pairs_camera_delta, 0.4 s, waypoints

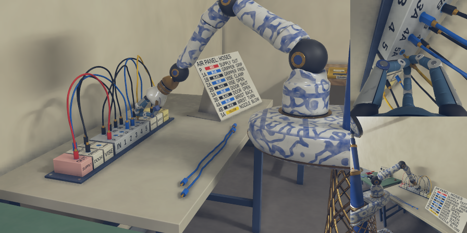R -144 -13 1645, -64 62 46, -67 -74 7, 2, tips 0 -4 141, 11 2 144, -12 3 144. Base. Camera 530, -3 -96 -27

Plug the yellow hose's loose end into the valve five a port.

position x=-3 y=+6 z=+2 rotation rx=+0.0 ry=+0.0 rz=+0.0 grip=+4 thumb thumb_x=+0 thumb_y=+11 thumb_z=-7 index index_x=-23 index_y=-9 index_z=-17 middle middle_x=+22 middle_y=-9 middle_z=-16 | base forward=+0 left=+0 turn_left=+0.0
